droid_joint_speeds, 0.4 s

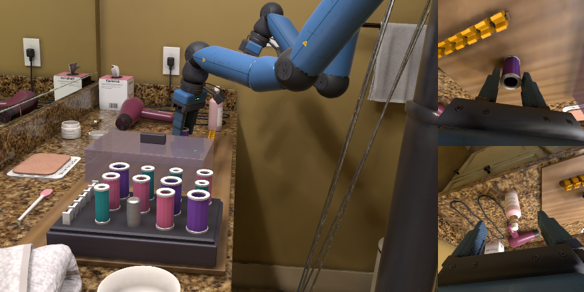R joints 49 -3 133 17 -111 -34, 355 -440 196, 39 -4 -92, 10 99 0, 94. L joints -42 28 68 -2 -84 11, 508 -162 68, 18 -11 -98, 53 85 0, 40. Torso joints 795. Base. Camera 356 1045 399, 4 -96 -29, -100 -6 6

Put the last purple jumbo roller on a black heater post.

[0.00, 0.00, 0.00, 0.00, 0.00, 0.00, 0.00, 0.00, -0.01, 0.08, 0.00, -0.08, 0.02, 0.72, 0.000, 0.000, 0.000, 0.000]
